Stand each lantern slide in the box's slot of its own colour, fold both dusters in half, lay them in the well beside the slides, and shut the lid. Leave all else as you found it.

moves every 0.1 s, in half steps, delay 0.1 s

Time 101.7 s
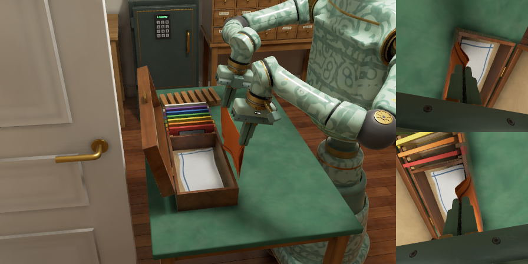C534 R519658530475597496595525516002e533617603 L529659478476597496404476484002e600620439

R406502490497500521500 L405500489495498523500
R407502486497500521500 L404500483495500523500
R409502485497500521500 L407502480495500523500
R411508484497500521500 L411506482495500520500
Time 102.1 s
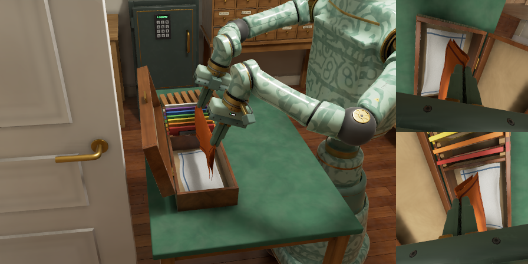C534 R496659529461592494590540516002e534620601 L506659477461592493410460485002e590624449

R421516485497500521500 L420514484495500520500
R441530490497500516500 L441528487495498517500
R464542495498500511500 L466540490496498513500
R477546495498500509500 L477544493
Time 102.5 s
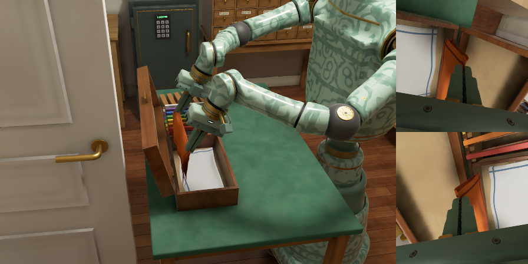C534 R482664526451587492585550515002e536622597 L491664474451587491415450485002e587627455

R483546495 L480546492499500504500
R483546498501500501500 L483546492
R487546499503500497500 L488544495500498497500
R510548501501500490500 L511544497501498490500
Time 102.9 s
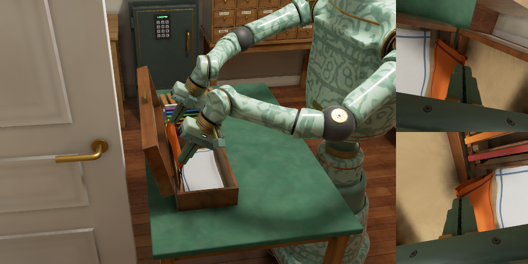C534 R478674525449586491584552515002e538626594 L487674473449586491416448486002e585630460

R536550505502500483500 L536548503502500483500
R553548507503500479500 L553548505503500479500
R561548510506502476500 L560546506503500476500
R563548511506502476500 L564546507503500473500
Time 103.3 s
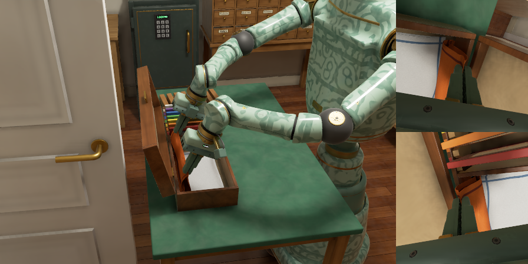C534 R485684526460591493590541516002e540630595 L494684474460591493410459485002e587633459

R566550511504500474500 L564548507503498473500
R564548513504500474500 L566548508503498473500
R564548513504500474500 L566546508504500474500
R561546510504500474500 L563544506503500476500
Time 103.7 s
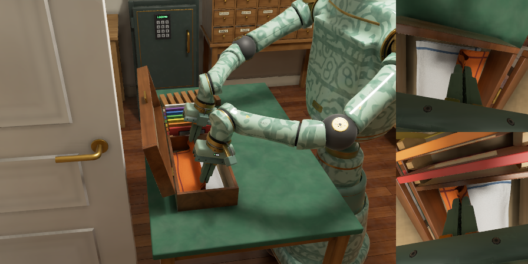C534 R498694529477597496596523517002e542636596 L507694477477597496404477483002e590637459

R558542507506500476500 L557540506503500476500
R546532506505500483500 L545530503502500480500
R530520506502502489500 L528518501501500487500
R516510503501502493500 L516508501
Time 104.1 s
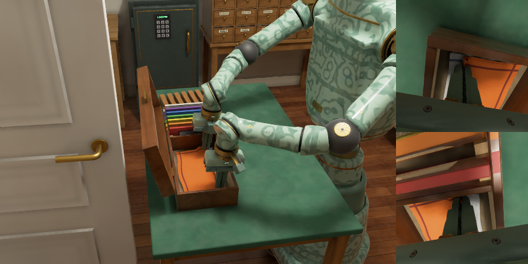C534 R508702530491600499598509517002e544639596 L518702478492600498402491483002e592639459

hold
hold
hold
R503500500501500499518 L501500496499500499518
hold
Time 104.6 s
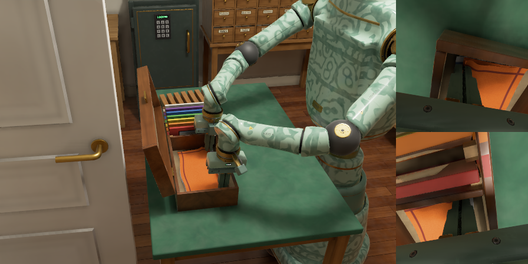C534 R509702531493600499598507517002e544639596 L519703479493600499402493483002e592639459

R503500500500500500500
R503496500 L501496501
R503484500 L501486501
R501468499 L501476501
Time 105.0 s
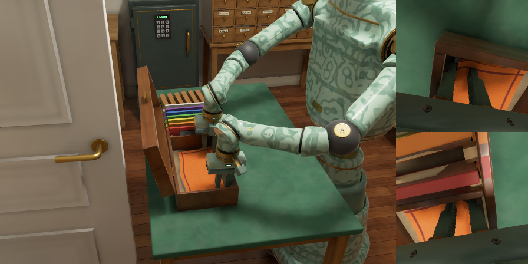C534 R509702531493600499598507517020e544639596 L519702478494600498402493483020e592639458

R501442499 L501466501
R501422499e476464511 L500458500
R499408499499502499500 L500446500
R494404497496508499506 L501438501
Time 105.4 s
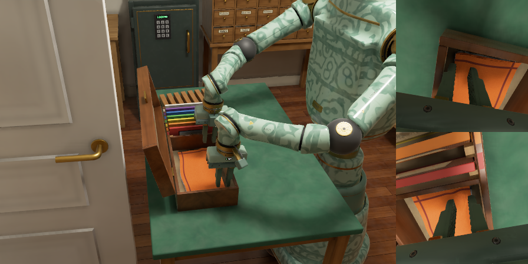C534 R509689531493600499598507517020e539632598 L519695478493600498402493483020e591636456

R485414492486522498500 L506432503
R475432488476534497505 L513434501
R467444486470542497500 L524438500
R461452483467546500506 L534446501501500499504
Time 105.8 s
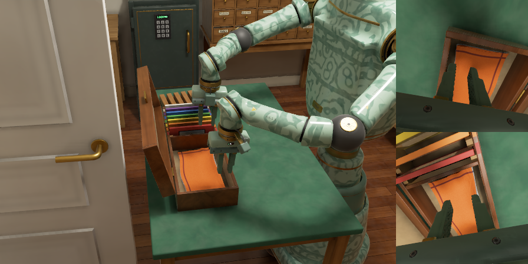C534 R505672529493599487600507498031e536627602 L520681478493600498402493483020e592630451

R458456484466548504500 L547454502
R457458485466550507506 L557462503500500500504
R453458487467550510500 L565470503
R451458485465550514507 L570476504
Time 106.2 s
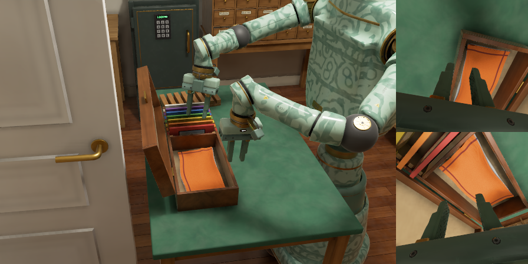C534 R496663525482593468592504461043e536627607 L531672479492600498402492483026e599626443

R450458487467550519500 L571480502
R451456488470550521506 L571480502500500497505
R451456491473552524500 L571480502
R450456492474552528506 L570480504
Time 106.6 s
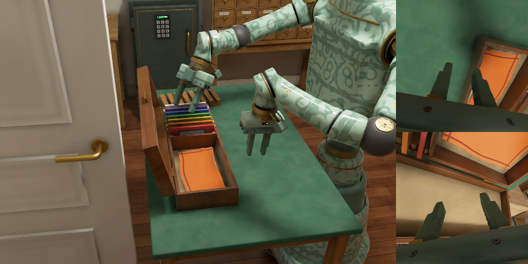C534 R485654522456580459571503429056e536629609 L545667479492600498402492483031e607622435

R449454494477550531500 L568482502
R450454495480550531506 L564482501501500499503
R452456497485550532500 L555484502
R457458499487546532500 L547488502
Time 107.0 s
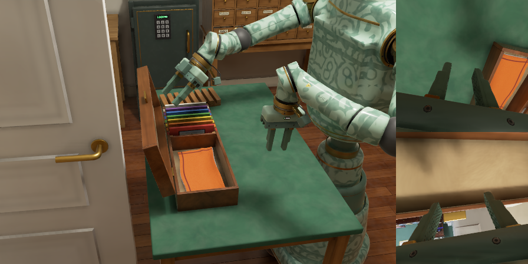C534 R474645521427562470539501408068e538630602 L559663479492600498402492483034e615618430

R469468501493534526500 L536490503
R480480501498522517500 L527492503
R492490500500512508500 L514496502
L506498500
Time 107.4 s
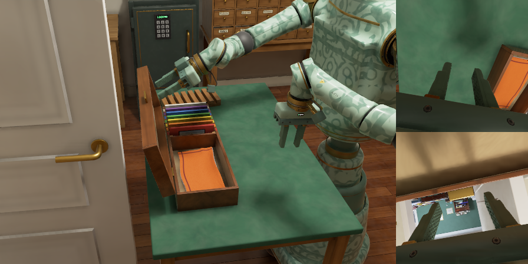C534 R468639521414548485518500402068e539629595 L566661480493600498402493483034e619617428

hold
hold
R494502500
R487506499500500500497
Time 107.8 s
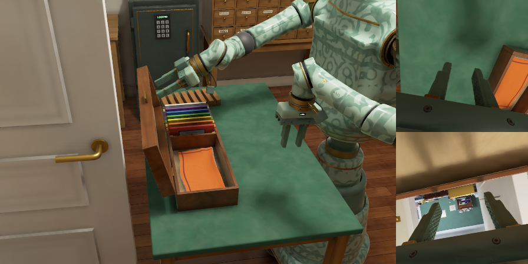C534 R467639521413547486517501401068e539629595 L566661480493600498402493483034e619617428

R476510497
R467516497499498501500
R464518495499498501496
R466518496499498501495
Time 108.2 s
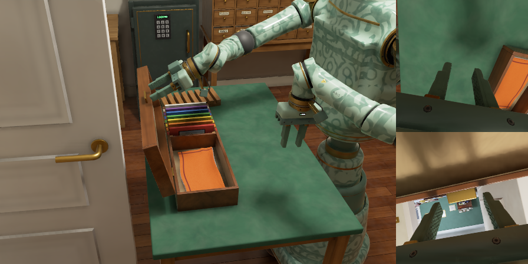C534 R461642520413547485517500401061e539627593 L566661480493600498402493483034e619617428

R474512496 L501500501
R483508498
hold
hold
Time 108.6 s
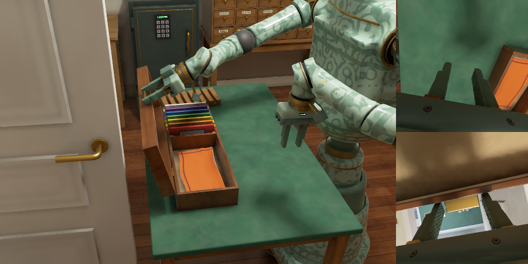C534 R456644519413546484518500402060e539626591 L566661480493600498402493483034e619617428

hold
R501500501500500500495
hold
R500500500500500500495
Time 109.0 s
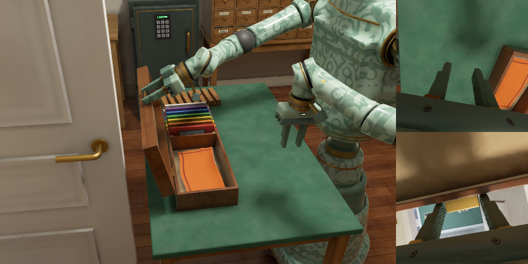C534 R457644519413546484518500402055e539626591 L566661480493600498402493483034e619617428

hold
R501498501500500500495
hold
R503498503500500500495
R516494503
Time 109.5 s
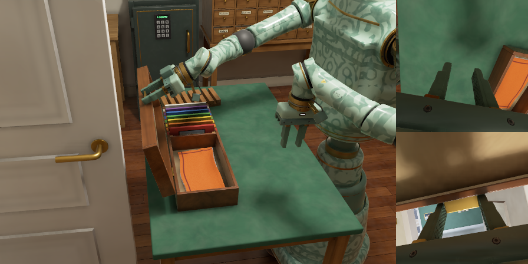C534 R456645519413547484518500402050e539626591 L566661480493600498402493483034e619617428

R534490507500500497500
R559488510e501520525
R576488515501500496500e504528531
R593496517500500494500e513542531
